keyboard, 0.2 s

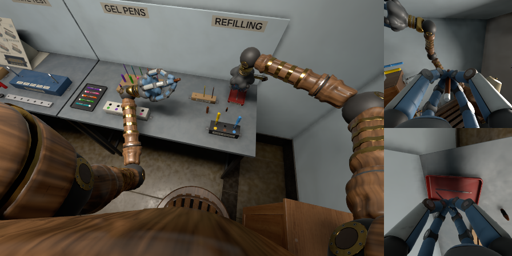R 275 693 668, 11 94 33, -88 25 -41, 1, tips 0 -9 179, 11 1 180, 0 12 180, -9 0 179. L -85 480 489, 87 -46 -19, -21 -68 70, 6, tips 0 13 178, 13 0 179, 0 -12 179, -13 0 178. Camera 772, 0 88 48, 100 0 0

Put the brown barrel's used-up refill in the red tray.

R> a4 f20 s12 x1 thumb 0 -1 1 L> x6
